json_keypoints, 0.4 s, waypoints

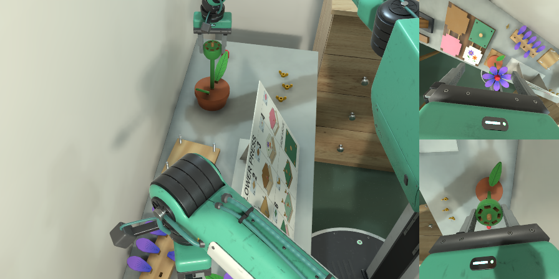R 461 -562 231, 0 0 -100, 99 -15 0, 57. L 600 241 463, 0 0 -100, 0 -100 0, 110. Base. Camera 614 553 1143, -8 -63 -77, -99 13 0
{"right": {"points": [461.9, -561.9, 351.0, 423.3, -556.1, 231.1, 499.4, -568.0, 230.8]}, "left": {"points": [600.6, 241.2, 583.1, 600.3, 176.4, 463.0, 600.3, 306.4, 463.2]}, "base": [0.0, 0.0, 0.000]}

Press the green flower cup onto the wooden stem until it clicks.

{"right": {"points": [461.1, -561.3, 341.0, 428.1, -557.0, 220.9, 494.5, -567.1, 221.0]}, "left": {"points": [600.5, 241.1, 583.7, 600.3, 176.1, 463.7, 600.3, 306.1, 463.7]}, "base": [0.2, 0.7, 0.000]}
